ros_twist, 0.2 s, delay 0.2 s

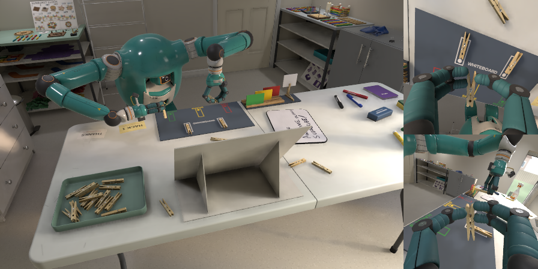R 430 -95 872, 0 100 0, 94 0 35, 9, tips 0 -15 129, 12 12 130, -12 11 130. L 523 129 859, 1 0 -100, 0 -100 0, 9, tips 0 15 129, 12 -12 130, -12 -12 130. Base. Camera 1482 -464 1451, -73 39 -57, 49 87 -3

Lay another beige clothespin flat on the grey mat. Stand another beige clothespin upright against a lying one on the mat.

right_twist: {linear: {x: 0.000, y: 0.000, z: 0.000}, angular: {x: 0.00, y: 0.00, z: 0.00}}
right_gripper: {position: 0.000}
right_thumb: {thumb_x: 0.000, thumb_y: 0.000, thumb_z: 0.000}
right_index: {index_x: 0.000, index_y: 0.000, index_z: 0.000}
right_middle: {middle_x: 0.000, middle_y: 0.000, middle_z: 0.000}
left_twist: {linear: {x: 0.000, y: 0.000, z: 0.000}, angular: {x: 0.00, y: 0.00, z: 0.00}}
left_gripper: {position: 0.000}
left_thumb: {thumb_x: 0.000, thumb_y: 0.000, thumb_z: 0.000}
left_index: {index_x: 0.000, index_y: 0.000, index_z: 0.000}
left_middle: {middle_x: 0.000, middle_y: 0.000, middle_z: 0.000}
cmd_vel: {linear: {x: -0.040, y: 0.162}, angular: {z: -0.15}}
